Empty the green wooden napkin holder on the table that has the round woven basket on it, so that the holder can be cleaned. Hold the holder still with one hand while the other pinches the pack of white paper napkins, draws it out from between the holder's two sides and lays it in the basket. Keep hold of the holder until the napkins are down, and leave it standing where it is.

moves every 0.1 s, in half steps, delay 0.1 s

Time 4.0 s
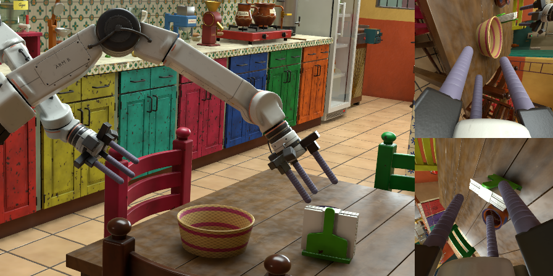C514 R577630652561576478434533432076e449540666 L457634694583547470544412484059e339547759

R537548483
R533542485500502500500
R524530490
R515518494
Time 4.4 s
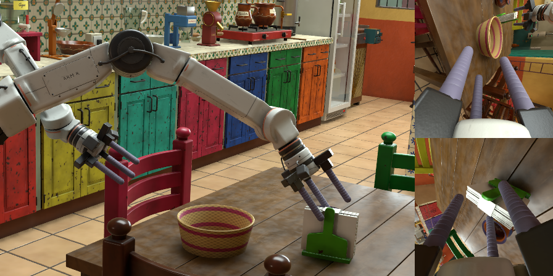C514 R586641649559577477433532433076e456552663 L457635693583547470544412484059e339547759

R505508497
R500500498
hold
R498496499500500500469
hold
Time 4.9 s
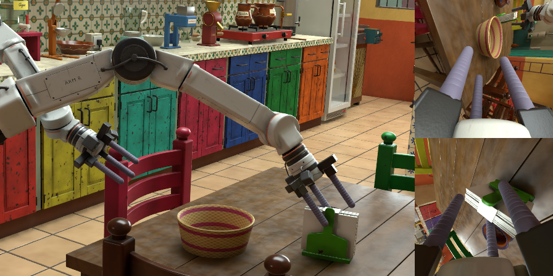C514 R587642649560577477433532433076e457554662 L457634694583547470544412484059e339547760

hold
hold
hold
hold
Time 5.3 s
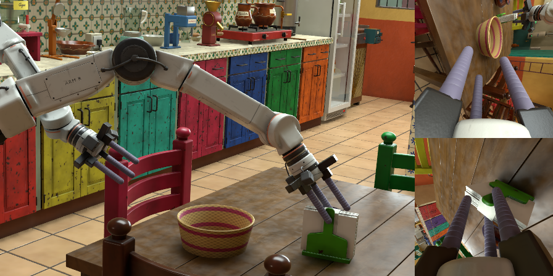C514 R587642649560577476433532433046e457554662 L457634694583547469544412484059e339547760

R496494501
R496484501
R496470501
R496458499
R496456499e497494503
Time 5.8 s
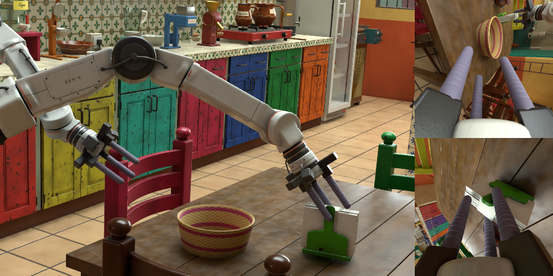C514 R587639649559577477433532433046e456552662 L457635694583547469544412484059e339547760

R496470499e499500504
hold
R498496500
hold
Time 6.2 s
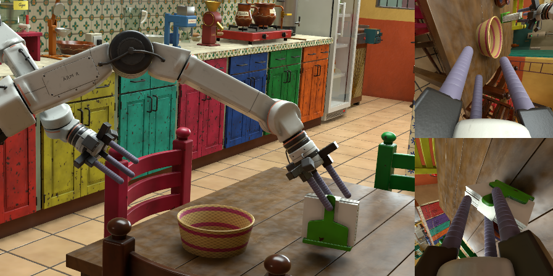C514 R587634649559577477433532433046e456551662 L457634694583547470544412484059e339547760

hold
hold
R496466499
R492436500
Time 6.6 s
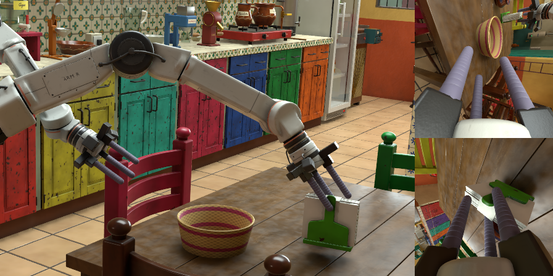C514 R587632649560577476433532433046e455550662 L457635694583547470544412484059e339547760

R475418508
R456420513500502500500
R446442515500514500500
R445470512500526500500
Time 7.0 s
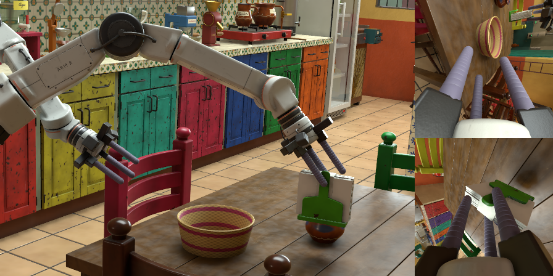C514 R579617651559577474430532436046e447538665 L457634693583547469544412484059e339547760

R439490513498534500500
R428496518498538500500
R415496521500538500500
R403496524500538500500
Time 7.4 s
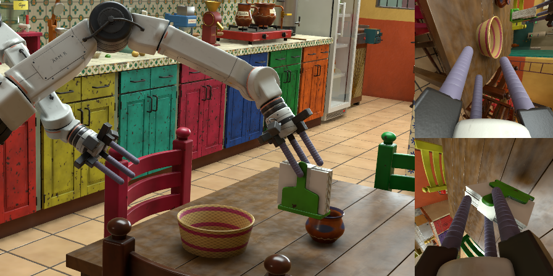C514 R565616655550577460416532457046e438535680 L457635694583547469544412484059e339547759

R399498525500538500500e451508578
R401500525498538500500e454512571
R402502527499538502500e457512558
R402500527500540502500e457512552
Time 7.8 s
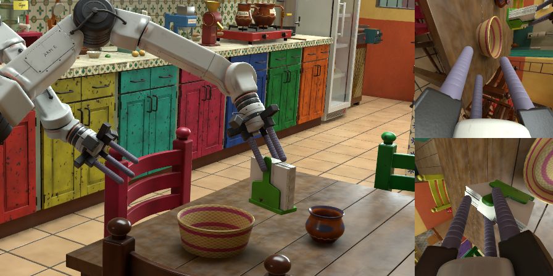C514 R544616661537576447407533481046e426535695 L457634694583547469544412484059e339547759

R400500527500540502500
R398498528499538502500
R400498527498538500500
R400500529500538500500
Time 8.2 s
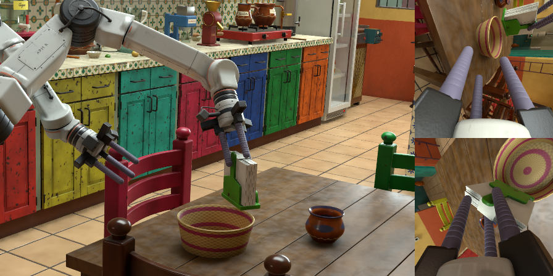C514 R523616667521576439406533508046e415535704 L457634694583547469544412484059e339547759

R398500530500540502500
R398498530500540502500
R400498529500538502500e465510525
R400500529500538502500
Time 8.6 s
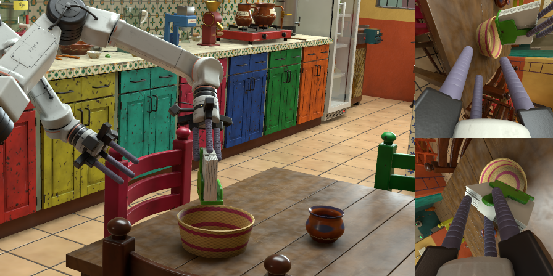C514 R501616674503577436412532535046e405535710 L457635694583547469544412484059e339547759

R404502530499538502500
R412502528498538500500e488488495
R427506520500540500500
R442514516500538502500
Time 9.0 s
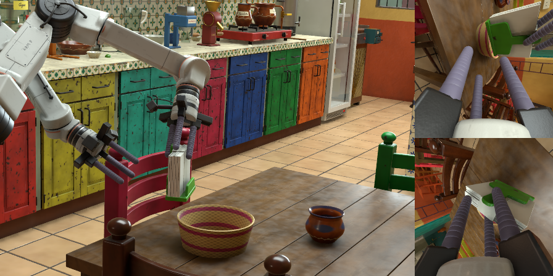C514 R483616680485577437425533558046e400533710 L457634694583547469544412484059e339547759

R445540518500524502500e512494491
R443564518e508482484
R458572513e513500495
R479572505
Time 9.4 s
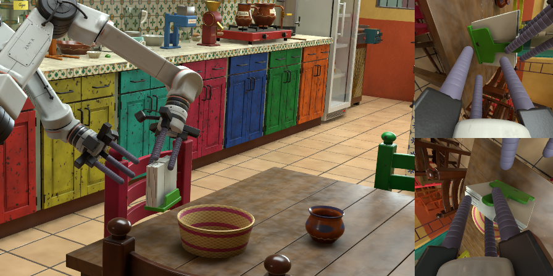C514 R473629683479577439431532565046e401532709 L457634694583547470544412484059e339547759

R492562502
R498546500
R498532499
R496522499500500500529
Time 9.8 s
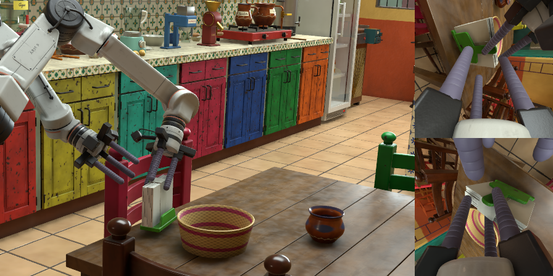C514 R472641683478576439431532565046e405536711 L457635694583547470544412484059e339547759

R496510499
hold
hold
hold
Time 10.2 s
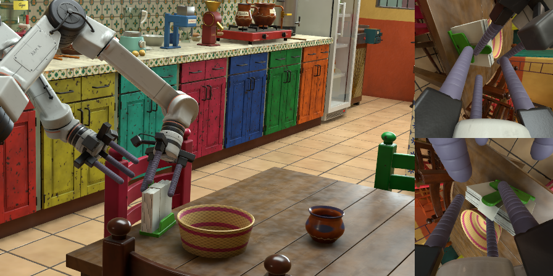C514 R472642683478576439431532565075e405537711 L457634694583547470544412484059e339547759

hold
R499496502
R506492515
R512488530
R517486543
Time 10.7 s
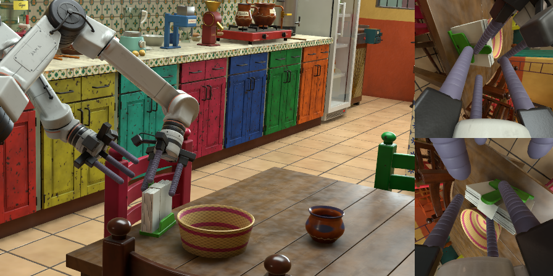C514 R473641686478576439431532565075e406538711 L457634694583547470544412484059e339547759

R521484550
R520484549
R516486541
R508490523
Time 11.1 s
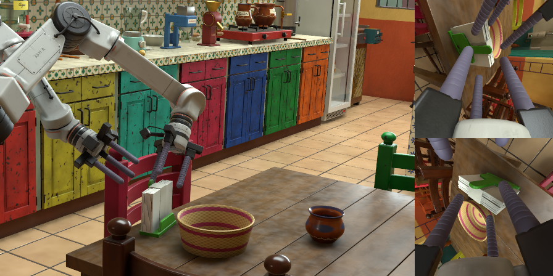C514 R478638696478576439431532565075e410541712 L457635694583547470544412484059e339547759

hold
R498498499
hold
R497500497 L501500498
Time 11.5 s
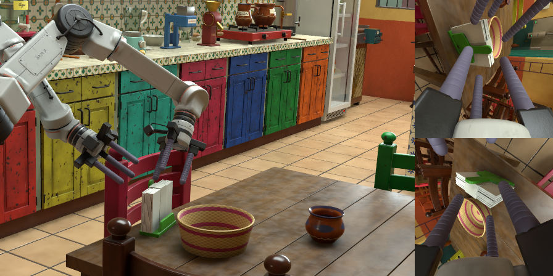C514 R479638698478576439431532565075e410541712 L457634693583547470544412484059e339547759

R497510488502502500500e503510505 L520512491
R497520480 L539524484
R497522480 L545528481
R498516482500502498500 L541524484
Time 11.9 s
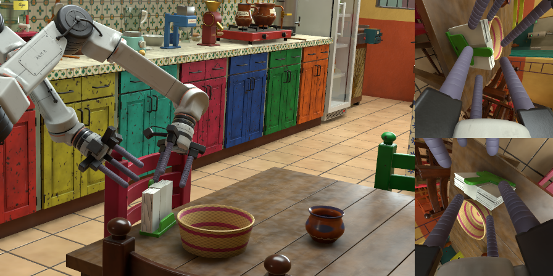C514 R479641695477577440432532566075e411542712 L463638691583547469544412483059e345552755

R495508489 L532520486
R495500497 L522514490500500500500
L509506496
hold
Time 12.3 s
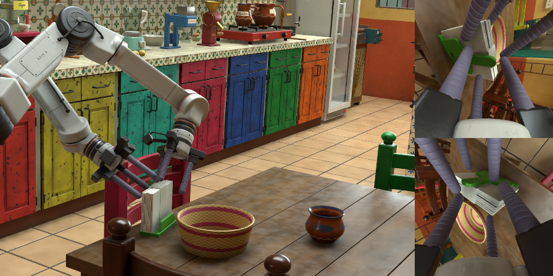C514 R479643694477577440433532567075e411543713 L470643689583547469544412484059e349557752

hold
L498496499500500500471
hold
L498498499
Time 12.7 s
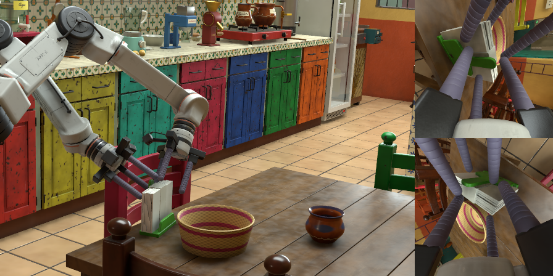C514 R479643694477577440433532567075e411543713 L470642688583547469544412484042e349556752

hold
hold
hold
R498498499500500500461
hold
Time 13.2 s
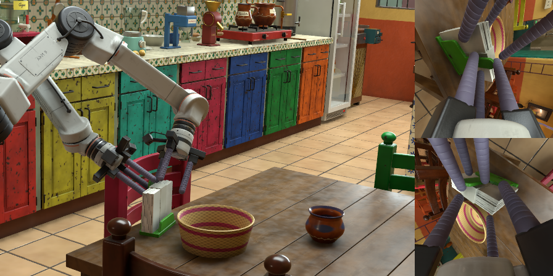C514 R479643694477577440433532567075e411543713 L470642688583546469544411484033e349557752

hold
hold
hold
hold
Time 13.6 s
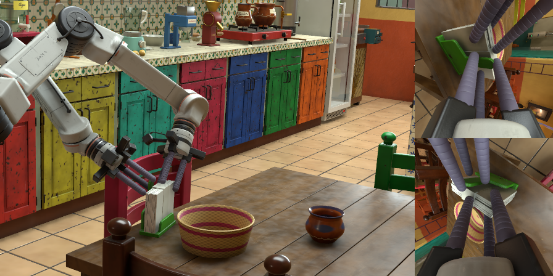C514 R479643694477577440433532567038e411543713 L470642688583546469544411484033e349557752

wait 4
R498496500
hold
hold
hold
R498484499
R496472499
R496460499
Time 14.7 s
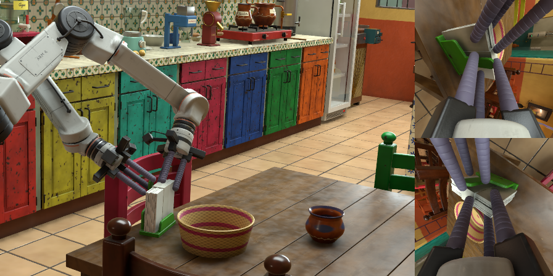C514 R479641694477577440433532567038e410541712 L470642688583546469544411484033e349557752

R500452498
R505440497
R513432495
R520436491
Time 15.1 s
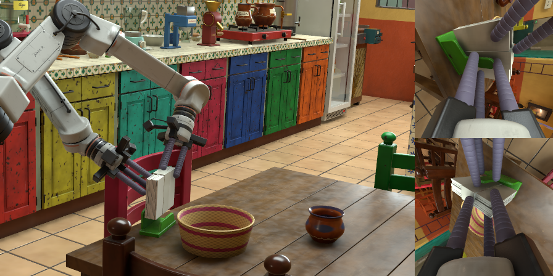C514 R480630693478577440433532567038e409536708 L470642688583546469544411484033e349557752

R522448488
R515468492
hold
hold
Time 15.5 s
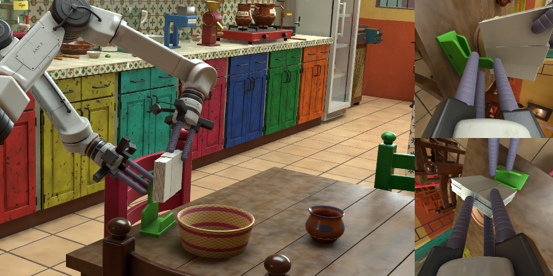C514 R484621692477577440433532567038e410534706 L470642688583546469544411484033e349557752

hold
hold
R520488489
R540480480500498502500e537514491
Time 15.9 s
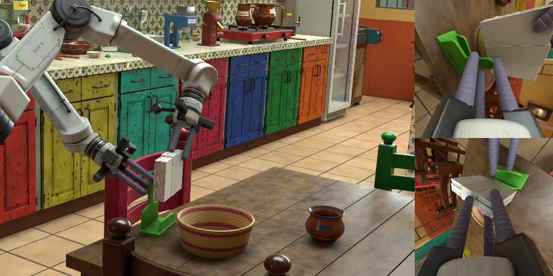C514 R485621692477577440433532567038e412534705 L470642688583546469544411484033e349557752

R547486474502492508500
R543496473501486514500
R535500475501482520500
R530500478502478524500
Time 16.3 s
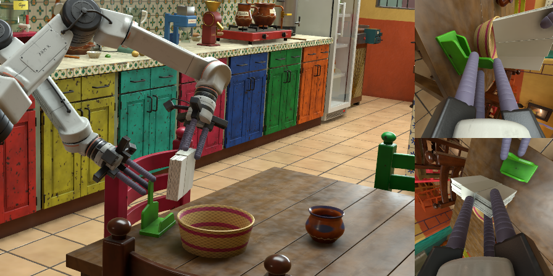C514 R495619686475575439426526562038e422537701 L470642688583546469544411484033e349557752

R530502478502476526500
R531504476502476526500
R533504475502478526500
R535506475502478524500
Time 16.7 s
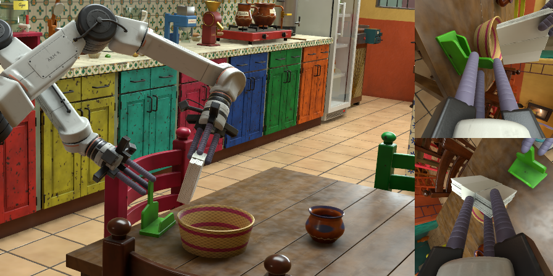C514 R502619681471571436412508548038e432542696 L470642688583546469544411484033e349557752

R533510475502478524500
R529510476502476526500
R524512480502476526500
R522518480502478524500
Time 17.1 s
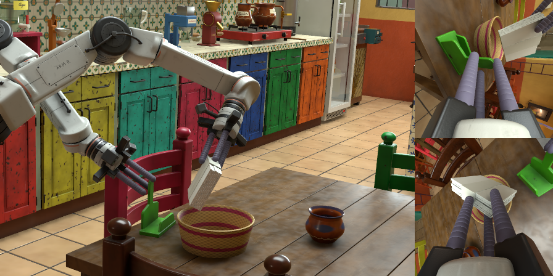C514 R510622676469566432406488532038e441549692 L470642688583546469544411484033e349557753

R526538479502484518500
R530556478500490510500
R521566484
R509566494500498500500
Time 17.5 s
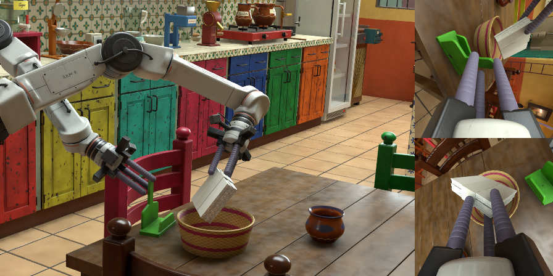C514 R516632672468563429405476522038e448560689 L470642688583546469544411484033e349556753

R500552498
R496540499
R496530499
R498522499502500500516
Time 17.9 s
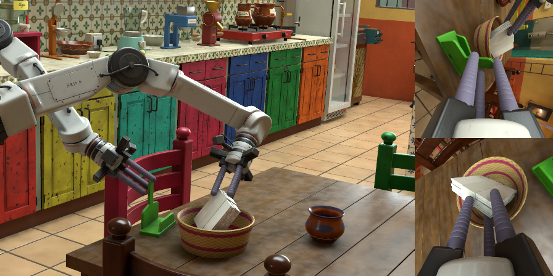C514 R517644671469563429405476521038e449565690 L470642688583546469543411484033e349557753

R498510500
hold
hold
hold
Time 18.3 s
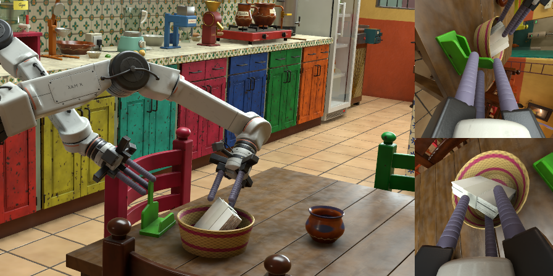C514 R517646671469564430405476521054e450566690 L470642688583546469544411484033e349557753

R500490506
R504480516
R508474523
R509470527
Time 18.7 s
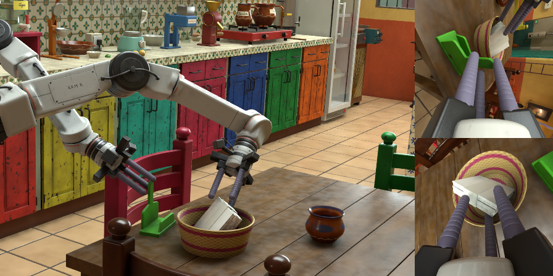C514 R518643674469564430405476521054e450568690 L470642688583546469544411484033e349557753

R510466533
R512464532
R507476519
hold
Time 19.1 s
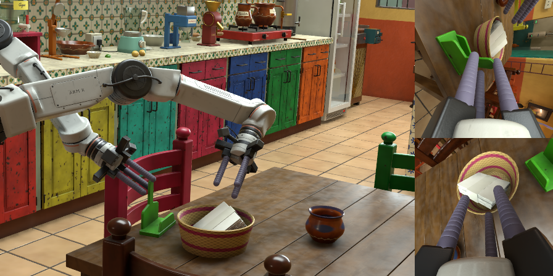C514 R522637681469564430405476521054e452574689 L470642688583546469544411484033e349556753

hold
hold
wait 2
R493498498
R491498496
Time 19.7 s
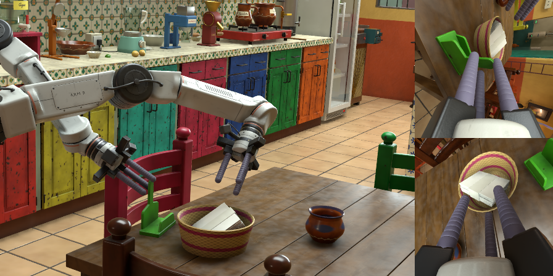C514 R522636681469564430405476521054e452574689 L470642688583546469544411484033e349557753

hold
hold
hold
R472496511497502497500 L496504501500500502527
